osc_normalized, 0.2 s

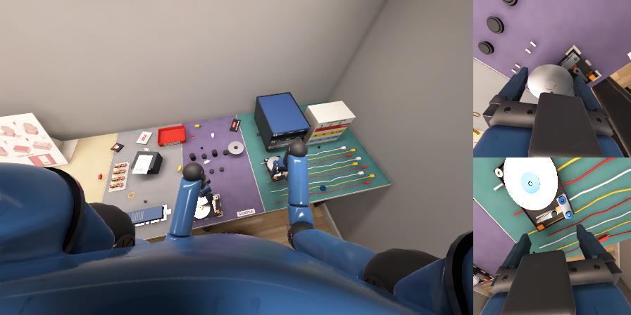R 490 -181 74, 0 1 -100, 8 -100 -1, 94. L 337 206 71, 1 0 -100, -62 -78 -1, 93. Base. Camera 98 10 821, 52 7 -85, 14 -99 0

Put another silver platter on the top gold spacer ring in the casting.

[0.000, 0.000, 0.000, 0.000, 0.000, 0.000, -1.00, -0.233, -0.001, -0.069, 0.001, -0.007, -0.027, -0.79, 0.000, 0.000, 0.000]
